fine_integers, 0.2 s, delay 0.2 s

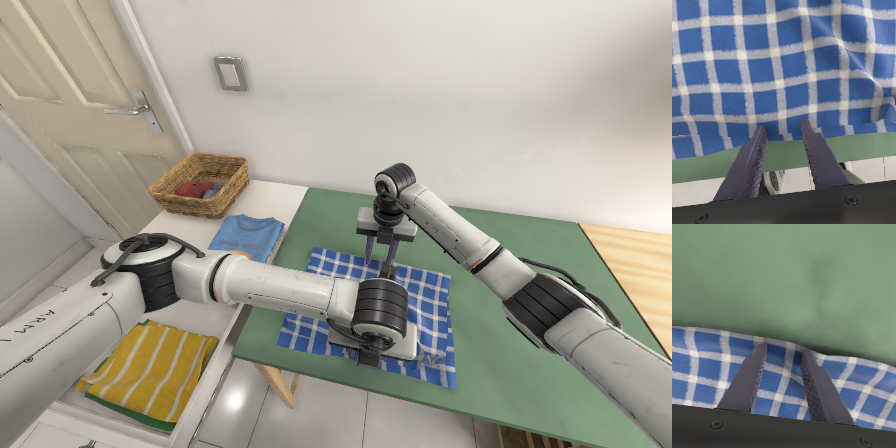R 549 -114 805, 3 0 -100, -20 -98 0, 42. L 318 -58 806, 13 -2 -99, -21 -98 -1, 41. Base. Head 0 45. Camera 151 0 1342, 71 0 -71, 0 -100 0
54855,-11396,80523,31224,-3219,405,4171,31804,-5833,80564,31101,-3287,1987,4114,0,0,0,15,7869

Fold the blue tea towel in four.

55066,-11496,79623,31217,-3218,269,4171,32039,-5906,79755,31015,-3260,2114,4114,-27,-3,1,15,7856
